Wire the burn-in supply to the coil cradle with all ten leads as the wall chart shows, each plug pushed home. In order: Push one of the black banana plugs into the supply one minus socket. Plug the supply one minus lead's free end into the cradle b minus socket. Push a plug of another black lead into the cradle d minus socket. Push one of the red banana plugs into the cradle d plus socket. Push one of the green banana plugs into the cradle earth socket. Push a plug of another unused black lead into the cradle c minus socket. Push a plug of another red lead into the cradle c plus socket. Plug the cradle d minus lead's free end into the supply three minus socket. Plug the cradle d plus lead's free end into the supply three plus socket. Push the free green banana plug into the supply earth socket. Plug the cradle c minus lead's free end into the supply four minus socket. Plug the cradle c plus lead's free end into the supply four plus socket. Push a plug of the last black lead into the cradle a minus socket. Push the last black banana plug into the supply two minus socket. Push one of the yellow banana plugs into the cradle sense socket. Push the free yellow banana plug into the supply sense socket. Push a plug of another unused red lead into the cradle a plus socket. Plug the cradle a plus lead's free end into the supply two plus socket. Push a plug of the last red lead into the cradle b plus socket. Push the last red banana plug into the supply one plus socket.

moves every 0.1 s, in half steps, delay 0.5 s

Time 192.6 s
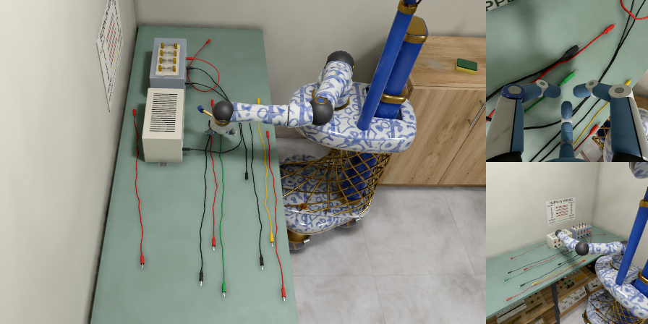C549 R508836578497585553584473548022t500481632i517509633m483509633e591777548

R500520507t500502499i497498499m502498499
Rt500501501i500500501m499500501
Rt500501500i499499500m501500500
Rt500502499i497498498m504498498
hold
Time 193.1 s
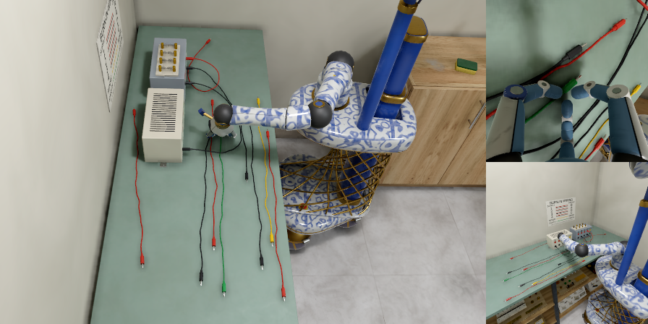C549 R508845584497585552584474548016t500483632i513508631m487508632e591781547

hold
Rt500501500i497498500
hold
hold
hold
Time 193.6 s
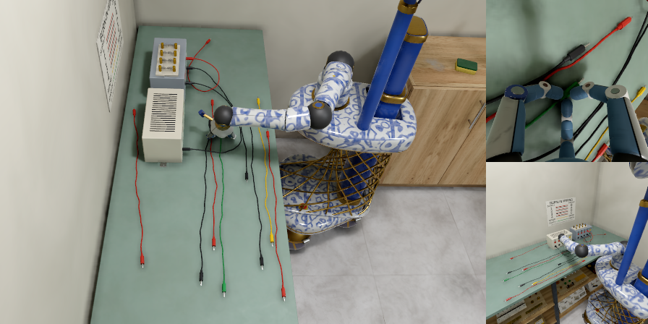C549 R508847584496585552584474548012t500485631i512507631m489506631e591782547

R500492500
R500478500
R500462496t500502499i498499499m502499499
R501450490t500502500i499500500m501499500
R501442486i500500501m501499501e503480501
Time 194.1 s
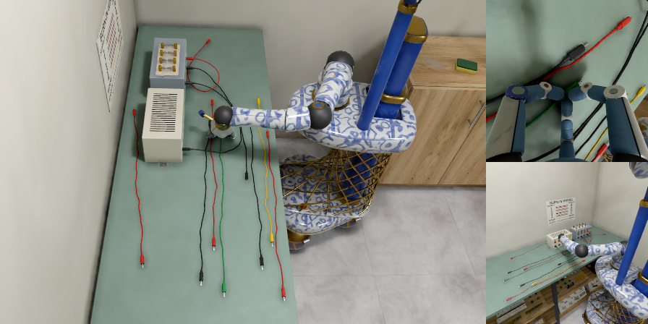C549 R508847585496585552584474548008t500486631i510505630m490505630e591782547

R501442486
R499462491t500502499i499500500m502498499
R501486497
hold
hold
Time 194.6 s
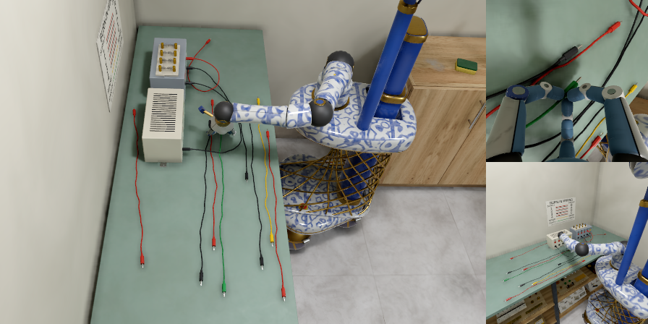C549 R508840584496585552584474548006t500487631i508504630m491506630e591778547

R497482518502490499500
R494464536502478499500m502497498
R493454554501468502500t500503499i500499500
R492456563503464501500
R490464573503462501500t500503498m503497497
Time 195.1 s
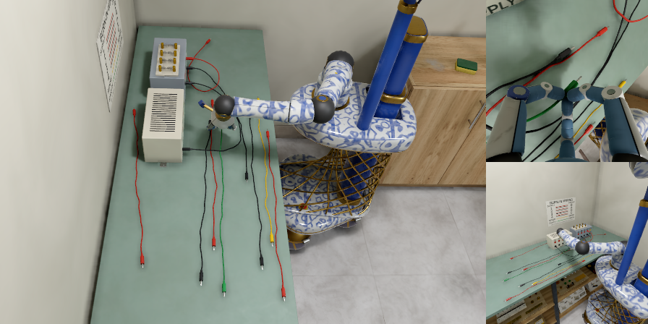C549 R508832581496585552584474548006t500487632i508505631m491506631e592775548

R488476577504462502500t500504497i499499500m504496497
R488488582504462502500i498499499m505496496e507458512
R487496583504462502500t500505497i497499499m505495496e497454518
R486500585502462503500t500506496m506494495
R486502585502462503500
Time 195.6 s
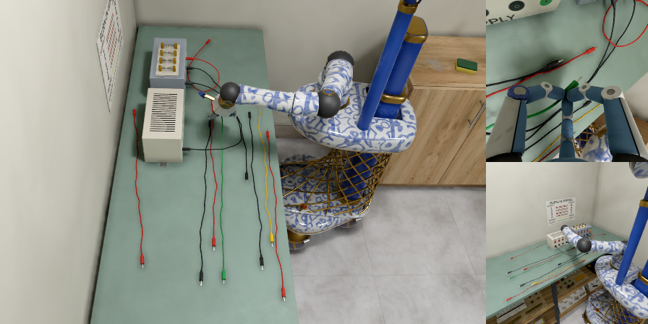C549 R506824592486585551572473564005t500487632i508504630m491505631e596767548

R488500584502462503500m505494495
R488502584504464502500i496498497m506496496
R488502584502464503500
R488502584502462503500
R487502580502464503500
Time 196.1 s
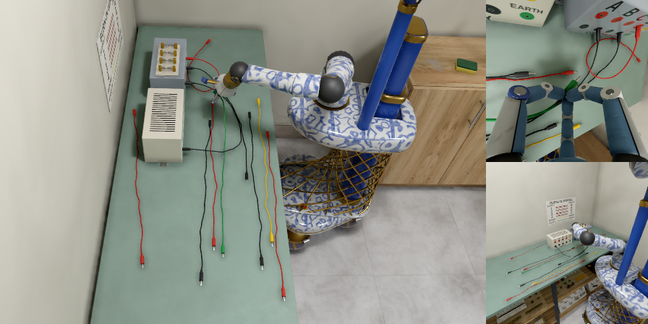C549 R502821615466583544543472586004t500487632i507504630m492506631e594749556

R488502573500468504500
R490500562499472503500
R491494552499476503500
R493494542499480503500
R493496539499482503500
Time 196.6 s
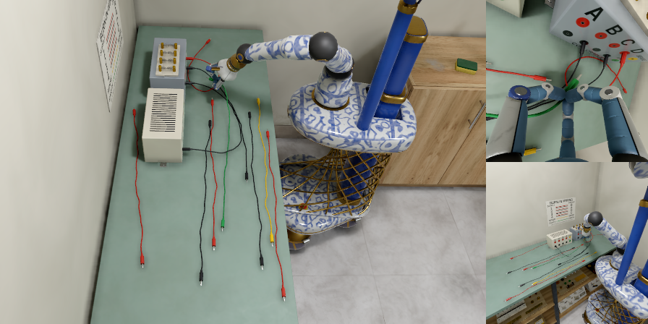C549 R498822635453582533515471594002t500489632i506503629m493506631e586727578

R493496542499480503500
R491498547498478501500
R489498551498476501500
R488500554498474501500
R487500568498470504500
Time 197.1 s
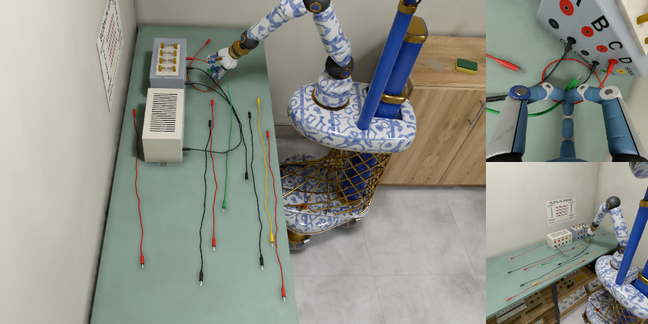C549 R496823650445581522493470595002t500489632i506502629m493506631e582712620

R485502579498466504500
R481504581498470504500
R480514571499478503500
R475526555t500504498i498500500m504495497
R470538539t500503498i499500500
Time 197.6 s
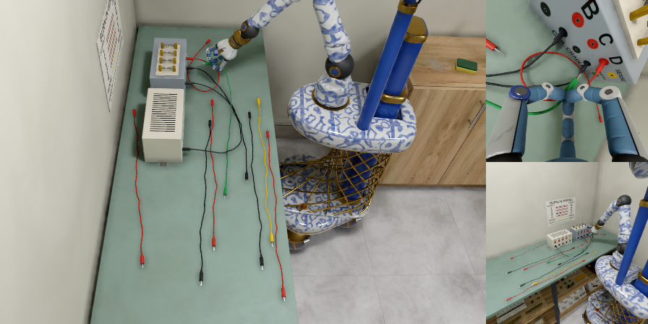C549 R493822663441580511474469592002t500489632i506502629m493507631e585713646

R468548521t500504498i498500499
R467552508i497499499m505495496
R468550501500500500500t500505497i497499498m506494495
R474542499
R487524498i496499498
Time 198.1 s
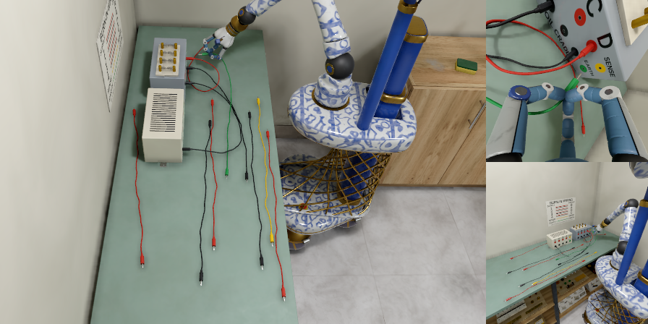C549 R488825681439579497456469584002t500489632i506502629m493507632e586722668

Ri497499498
Rt500504498i498500500m504495497
hold
R498500501499504503500
R491498501500512507500
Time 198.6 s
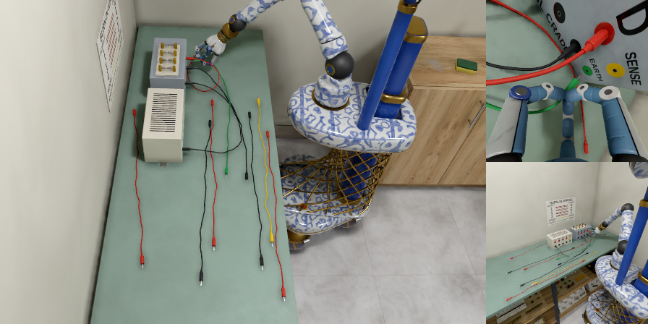C549 R480838684439579496455469584002t500489632i505502630m493507632e576732674

R487498501500518507500
R484498500499514505500
R486500499500506504500
R487500501
R490498499
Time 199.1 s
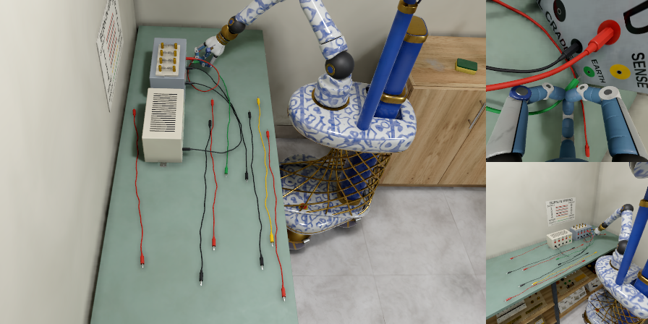C549 R479839684438578497456469584002t500489633i505502630m493506632e576733675

R493498497
hold
R498500501t500505497i497499498m506495496
R498500501m506494495
R498502501500500504500t500508495i493497495m510492492
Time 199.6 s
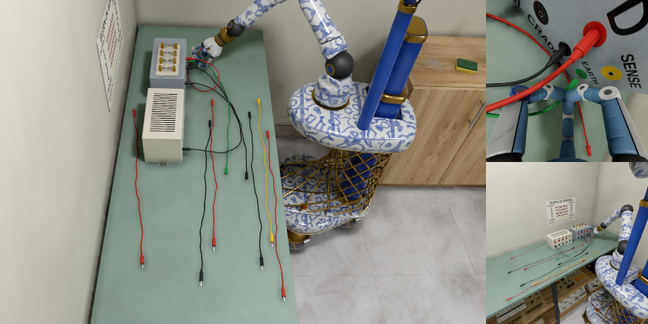C549 R475839684434575503466467588002t500489633i505502630m492506632e575735676

R499504498500494516500t500512491i488494489m515489486
R500504500499490529500t500514489i486492487m518488483
R499500503498488536500m518488484
R495496503499488538500t500515489i486493487m519487483
R489494502500490531500
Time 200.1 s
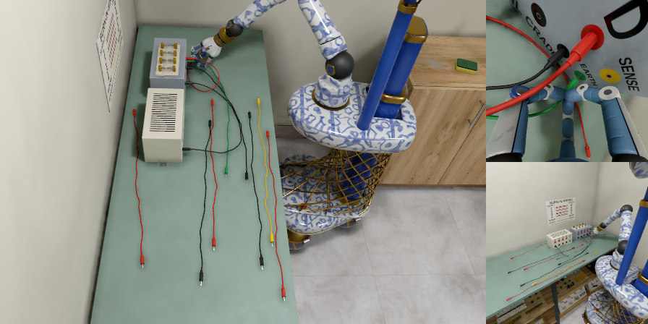C549 R475838684434575503466467588002t500489633i505502630m492506633e575736676

R486496499498494520500
R485500498m518487483
R480500498i486493488m517487484
R475500497i485492487m518487483
R472500496
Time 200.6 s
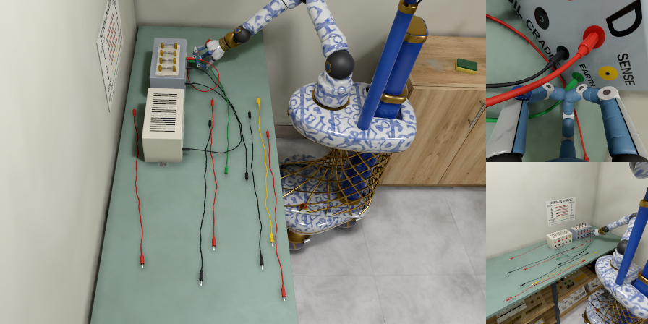C549 R474839684419559497468460586001t500489633i504502630m493507632e590755699

R477502500501500502500t500514492i487494489m513488488
hold
Ri486494488m513488487
Rm514488486
R499508503t500495503i507506503m493501502
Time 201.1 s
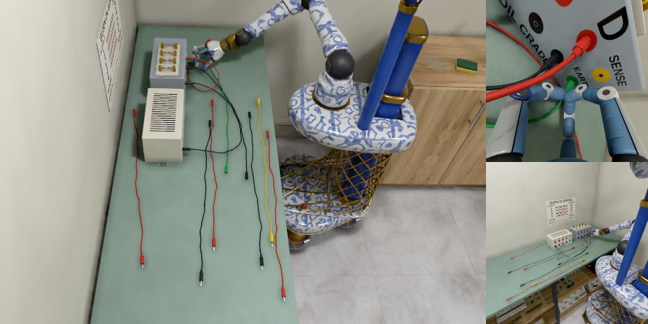C549 R472838684414552495469458585000t500490631i504501630m496507630e593763703

R504506502t500489503i511508503m488504502
R507508503t500488503i511508503
R507508503t500488502i508505501m492502500
Rm496501500
Rt500499500i501501500m498500500
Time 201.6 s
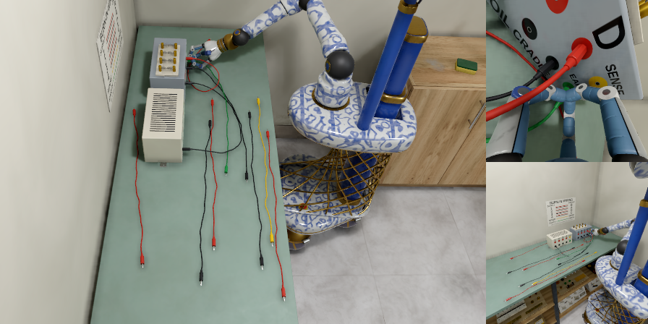C549 R469837683414551495469457585000t500492630i505501630m496507631e591764702

Rt500502500
R503500498
R512502497
R520502498
hold
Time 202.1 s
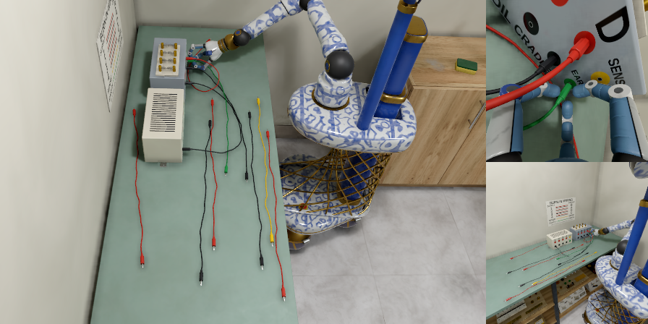C549 R470838684414551495470457585023t500479633i516509632m484509632e592764703

R504500500
Rt500501500i499499500m501499500
Rt500505500i496497500m504498500
hold
Rt500505500i495498500m504498500
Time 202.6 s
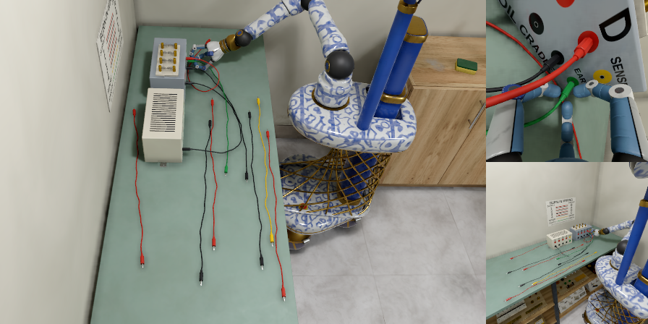C549 R472838684414551495469457585022t500481633i516509633m484510632e594764704

Rt500504500i495498500m504497500
Rt500504500i495498500m504497500
Rt500505500i495497500m504497500
Rt500505500i495497500m504498500
Rt500499500i495497500m500500499
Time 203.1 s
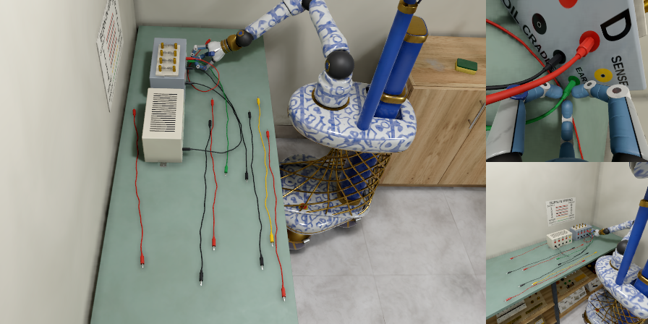C549 R473838684414551495469457585015t500485633i514507633m486508632e595764704

Rt500502498i498498498m503498498
Rt500506496i494497495m507496495
Rt500509494i492495492m510494493
Rt500508496i493496495m509494494
Rt500507496i495497497m508495495
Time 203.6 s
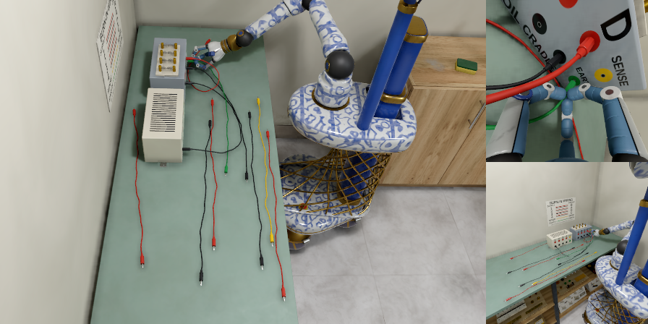C549 R473838684414551495469457585004t500490634i507505633m491506633e595764704

hold
Rt500507495i494496495m509494493
Rt500508494i493496494m510493492
Rt500509494i492495494m511493492
R496500500t500513490i487492488m516490486
R490500499t500516488i484490484m520488482
R486500499
R483500499t500516487
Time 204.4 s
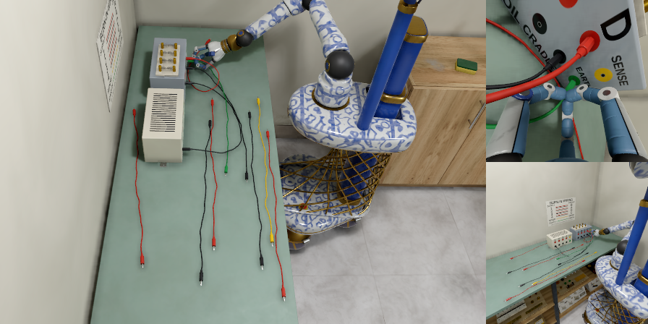C549 R473838684414551495469457585001t500490634i504503632m491506633e595764704

R480500498
R477500497
R477500497
hold
hold
R497500499t500515488i486491487m520488482
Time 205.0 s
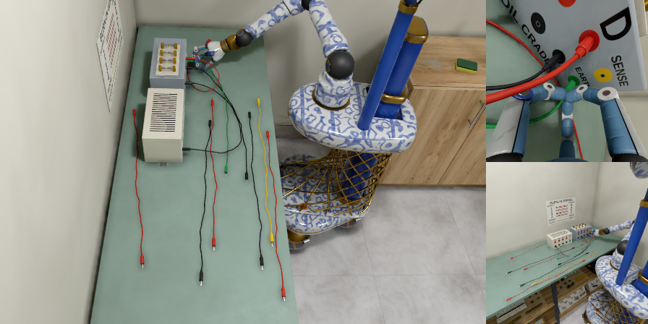C549 R473838684414551495469457585001t500490633i504503631m491506633e594764704

R507500500t500508493i493496493m512492489
R509502499t500497498i505503500m500499496
R507500500t500491499i512507502m493503499
Rt500490501i513507503m491504500
Rt500493501i509505502
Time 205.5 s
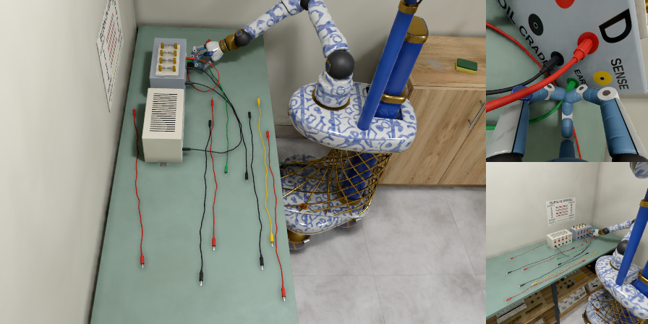C549 R471838683414551495469457585001t500490633i504503630m490506633e592764703

Ri504502501m497502501
R502498499499500498500
R517482501501500490500
R533462501500500481500t500501500
R545450494501500474500
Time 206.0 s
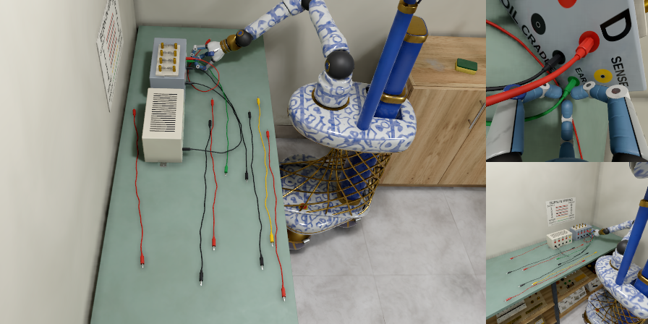C549 R473838684414551495469457585019t500482633i514509632m485509632e594764704

R549446485503502470500
R539452472501512467500
R527462460501520467500
R516466457499524471500
R514468461499522475500
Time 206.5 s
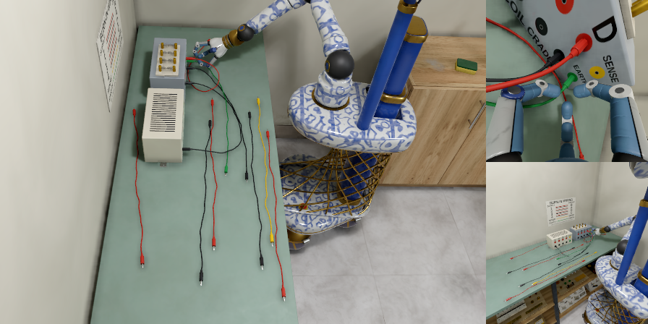C549 R478834684419558495466460585023t500481633i517510633m483510633e594754700

R512470462500522477500
R509474457497522476500
R509476453497524476500
R507482446496526474500
R507488438495528473500
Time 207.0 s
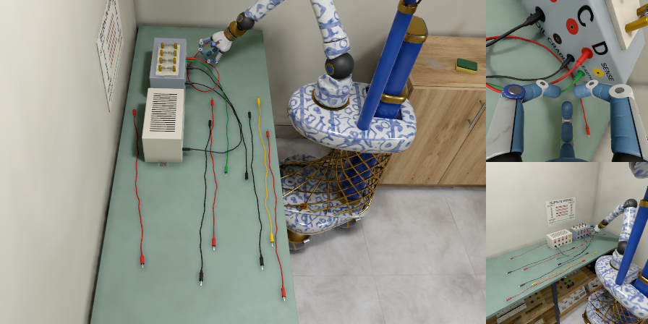C549 R486824675437577504468469590023t500481633i517510633m483510633e585721666

R505494431493532474500
R503496428493534474500
R503500424493534476500
R504500421490534480500
R506500417491536485500
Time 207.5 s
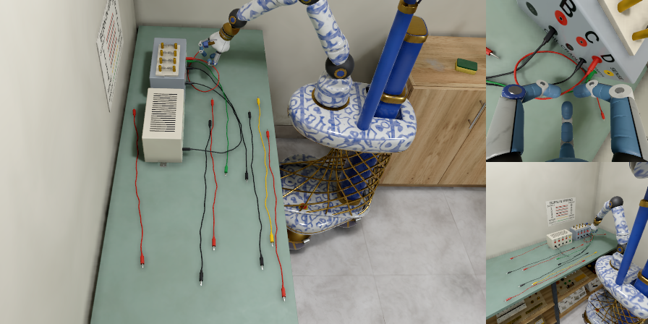C549 R490819661458590512484480597023t500481633i517510633m483510633e576715627

R506500413493538488500
R506500410496538493500
R506500410499538498500
R507506411503540501500
R507512411507540503500
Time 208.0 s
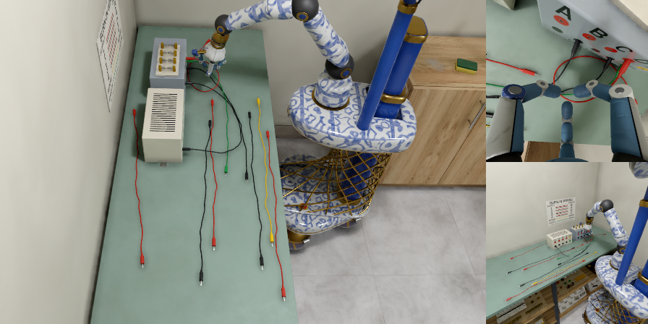C549 R491818643478597513509488599023t500481633i517510633m483510633e573718613

R508520416510538505500
R510524419514536508500
R508530425519534508500
R508536428520534506500
R509542434522532505500
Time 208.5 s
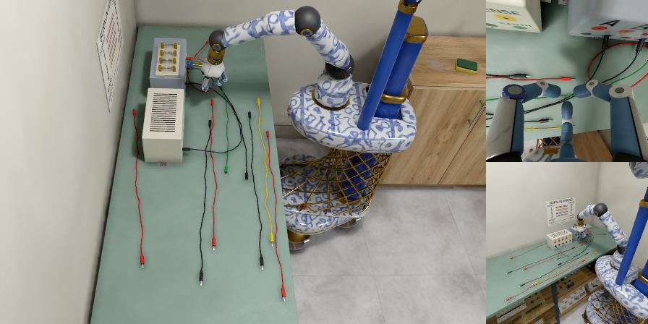C549 R493819619487597518543489590023t500481633i517510633m483510633e574723597

R508544439522532505500
R508542444524530504500
R507538449521526504500
R504526467513516502500
R502510487504506500500
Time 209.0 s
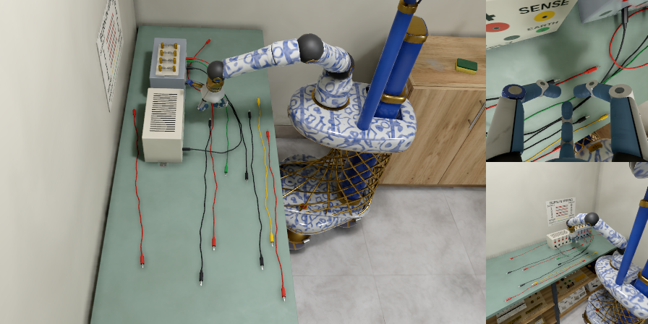C549 R496828598490592539572480566023t500481633i517510633m483510633e577738572

hold
R501498502500500500500
R499500503t500501500i499499500m502499500
R497516511500502500500i499499499m501499499
R497538523499504498500t500503499i496498498m504497498
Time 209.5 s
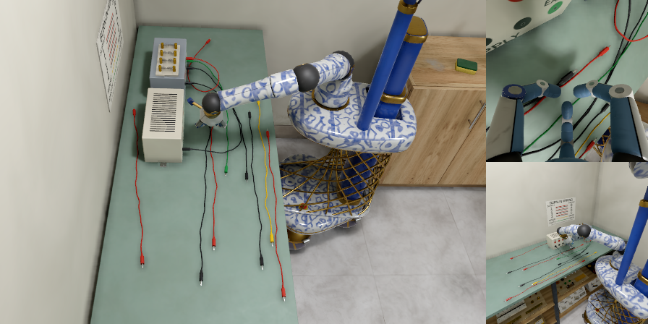C549 R497836587496585553584474548023t500481633i517510633m483510633e576754563

R498544527499506498500t500503500i497498500m503498500
R497540523498504501500t500501499i499499499m502499499
R499534517t500500501i500500501m500500501
R500528512t500501500i499500500m501500500
R500516507t500502499i496498498m504498498
R499506503t500501500i500500501m500500501
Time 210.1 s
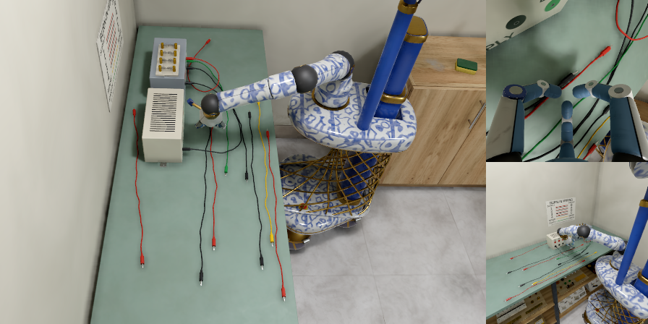C549 R497839590497585553584473547019t500483632i515509632m485509632e574756563

Rt500502499i498499499m501498499
Rt500502499i497498499m502498499
hold
Rt500502499
Rm503498499
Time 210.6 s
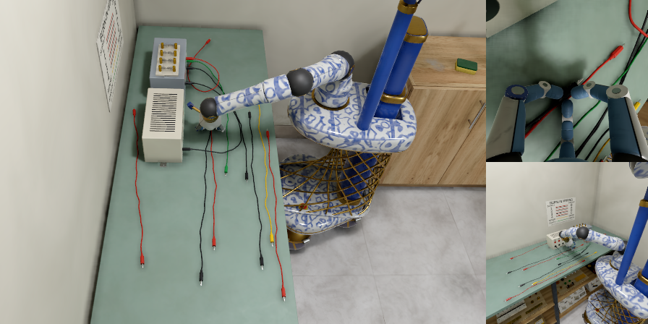C549 R497847594498585553585474545013t500485632i513507632m488507631e571759563

hold
hold
hold
Rt500503499
R501500502
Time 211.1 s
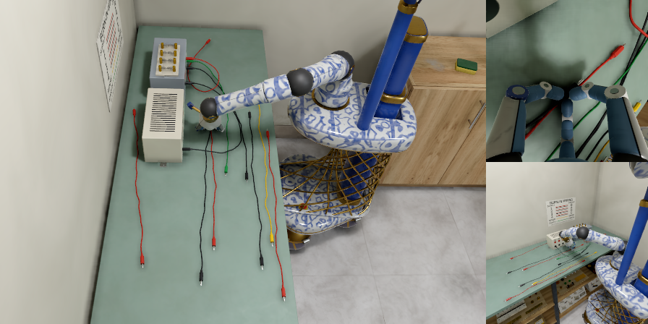C549 R496847594498585553585474545010t500486631i511506630m489507631e571760563

Ri498499500
Ri497499499m504497498
R501498502i498499500m503498499
R500488500
R500476500t500503499i498499500m503498498
R500462496i499500500m502498499
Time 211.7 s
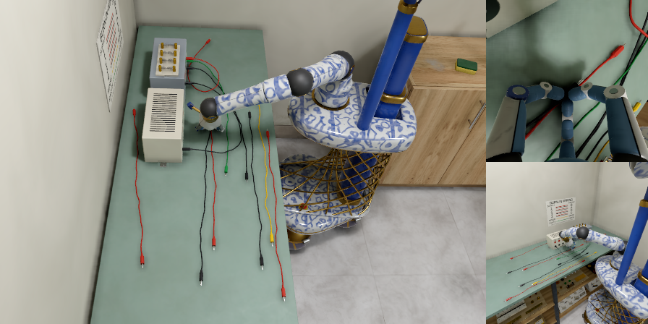C549 R496847594498585553585474545009t500487632i510506630m490507631e571759563

R499452491m501498499
R501444486m502498498
R501444486t500501500i500500501m501498499
R499464491
Rt500501499
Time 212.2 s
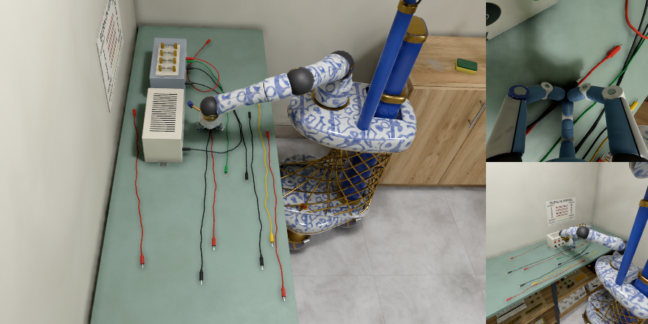C549 R497845594498585553585474545006t500488631i508505630m491506631e572758563

Rt500502498i500499499m502498498
R501500502
Rt500501499i501500500m502499499
R501490509502492499500t500502499i499500500m503498498
R500476523503476501500t500501500i500501501m502498499
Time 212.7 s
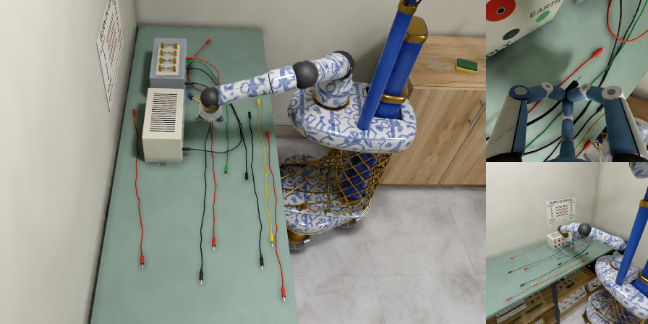C549 R497832591498585553585474546005t500488632i508505631m491506632e574752564

R500464535503466501500t500502499i499500500m502498498
R501462541503462501500m503498497
R497468546505462501500t500503498i498499499
R498472550505460501500m504497497
R499476552504460502500
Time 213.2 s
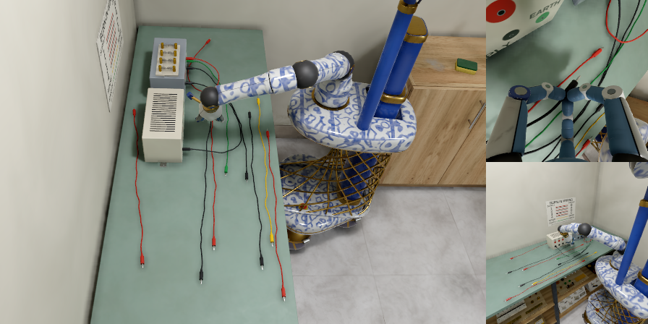C549 R496832592497585553584473547005t500489632i508504630m491506632e575751564

R499484557504460502500t500504497i497498498m505496496
R497490558504460502500i498499499
R497496558504462502500t500504498i498498499m504496497
R498500559502462503500i498499499m505496497
R498502559502460503500i499499500m504496498
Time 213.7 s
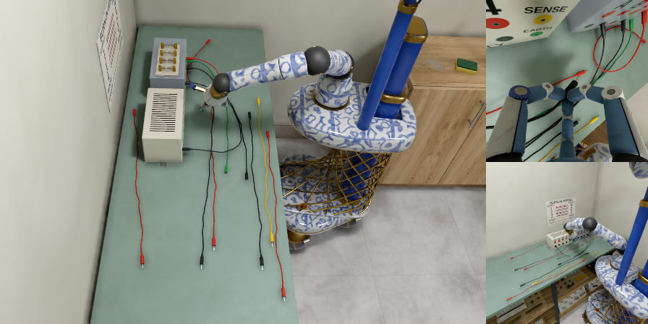C549 R495823603479583552564472572005t500489632i508505630m491506631e583738568

R497502560503460505500t500504498i498499500m505496497
R497502560503460505500t500505498i497498499m506495496
R498502559502462503500t500505497m507495495
R498502559502462503500t500506497i496498498
R497502560500460504500
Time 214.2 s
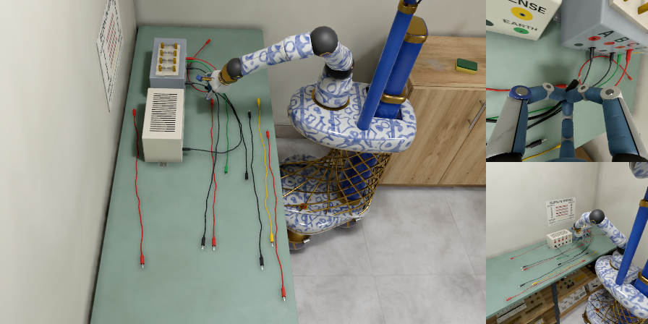C549 R494821619458581541531470590002t500490632i506503629m492506632e587724581

R497502560499460503500
R497500560500460504500
R497498560500460504500e497488628
R494500560498460504500e500498621
R491504559498460504500e499508615
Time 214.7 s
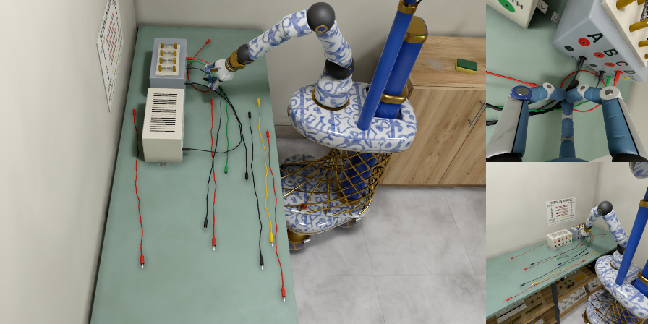C549 R493822633444578527502468595002t500490633i505503630m492506633e584716598

R487518557499470503500e488518596
R481532554
R473546540i497498498m507495495
R467552522t500504497i498499499m506495496
R465554507498500501500t500505497i497498499
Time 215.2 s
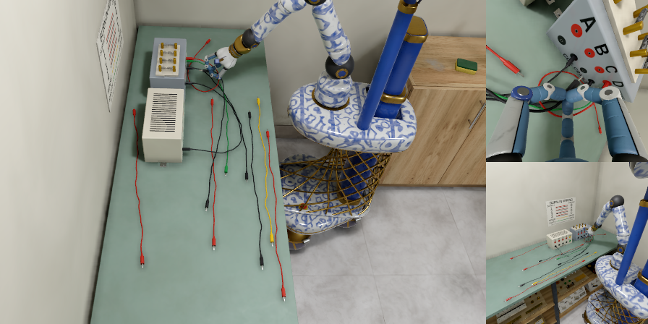C549 R492822648435576506469467589001t500490633i505503630m492506633e582712630

R469552502i496498498m507495495
R477536500t500506496i496497497m508494494
R490516499
Ri496498498m507495495
Rt500505497i497499499m506495496
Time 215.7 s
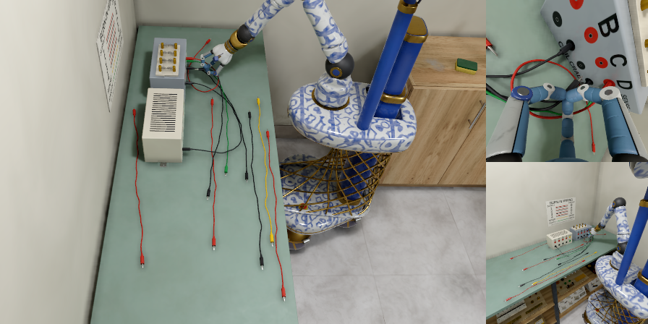C549 R486831659434575496457467584002t500490633i505503630m492506633e573719645

hold
R492498498500502500500i497498498m506495495
R483496494500506500500
R477498493500506500500
R478498495500504500500
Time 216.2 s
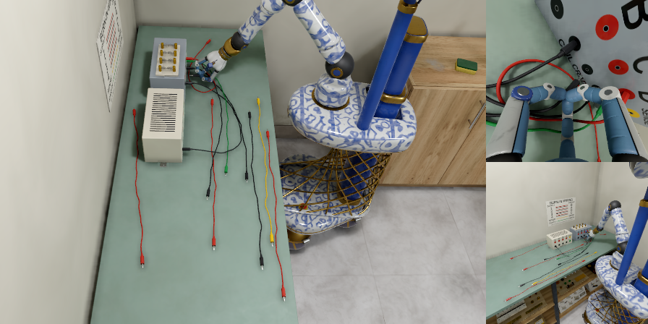C549 R481839659434575496457467584001t500490633i505503631m492506633e566725645

R485498498
hold
hold
R500500500499500503500t500506496i496498497m508494494
R499502498499498514500t500510493i491495494m512492490
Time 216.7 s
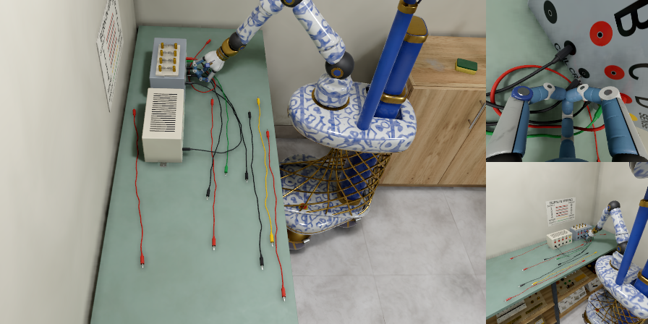C549 R478839658434575498460467585001t500490633i505503631m492506634e565726644

R497502499499496526500t500514490i487492489m517489485
R497500502499496533500t500512491i489494491m515491487
R496500505499496533500t500513490i488493489m517490485
R493500504500496528500t500515489i486492488m519489483
R491502501501498521500t500516488i485491486m520488481
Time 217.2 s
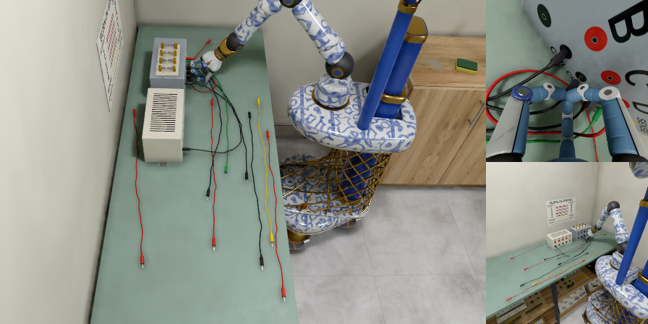C549 R476838658434575498461467586001t500490633i505503631m492506634e564726644

R488500500500500512500
R481498500m520487481e490510495
R477498497e491508493
R473500498e493508497
R476500498e495508499
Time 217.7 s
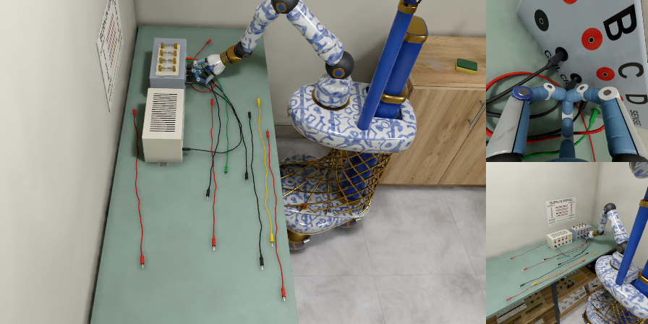C549 R475838658416554495467458585001t500491633i505503631m492506634e557732641

hold
hold
R496500500
R507500500t500511491i491495492m515491487
R508500502t500499497i503502499m502498495
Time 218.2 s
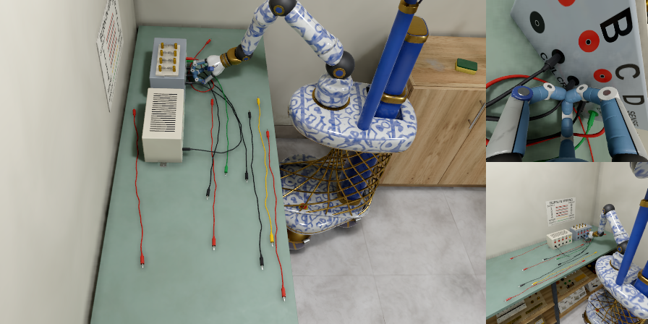C549 R473838658415552495469457585000t500490633i504502630m491505634e556733640

Rt500492499i511506502m493503499
Rt500490499i512507502m491504499
Rt500491501m490505501
Rt500497500m492504500
Rm495503500
